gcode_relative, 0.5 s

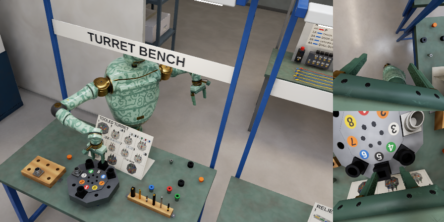R 399 -409 165, 0 0 -100, -82 -57 0, 58. L 339 368 329, 31 11 -94, 30 -95 -1, 110. Base. Camera 1574 -718 1511, -65 43 -63, 50 86 7

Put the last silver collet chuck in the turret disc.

T1 G91 G1 X-50.0 Y-102.3 Z-3.7 A-0.3 B-0.2 C-6.3 S57.9
